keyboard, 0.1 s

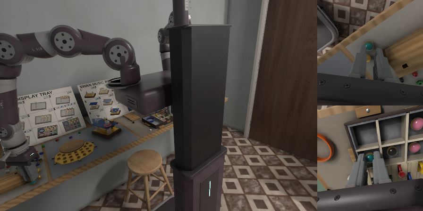R 50 461 1051, -1 100 1, -79 0 -62, 17. L -548 459 499, 1 100 0, -99 1 10, 18. Base. Camera 497, -3 36 93, 100 7 0

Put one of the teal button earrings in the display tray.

R> f4 x8
